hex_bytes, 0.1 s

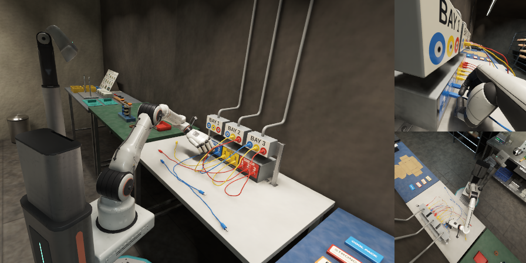R 143 644 1349, 52 85 10, 56 -25 -79, 0, tips 24 53 153, 26 79 155, 9 62 102, -14 58 91, -31 56 82. Base. Camera 686, 3 35 94, 100 -9 0

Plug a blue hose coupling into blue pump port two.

7F180F7BA7F57FB82FF708008008008008008008077FF8198007F98118057F980E800800800
